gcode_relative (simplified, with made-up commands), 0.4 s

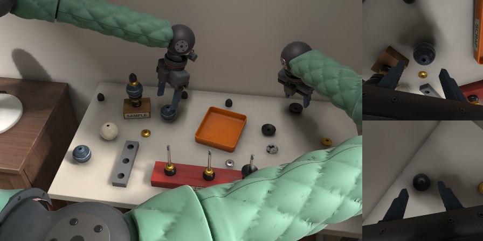R 906 -516 67, 27 -16 -95, -52 -85 0, 59. L 776 -116 87, -20 17 -97, -63 -78 0, 70. Base. Camera -78 -430 913, 67 21 -71, 28 -96 -2

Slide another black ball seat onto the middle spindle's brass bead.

T1 G91 G1 X11.5 Y-3.3 Z-1.4 A-0.5 B-0.6 C0.0 S59.3
T2 G91 G1 X-0.4 Y-0.1 Z0.4
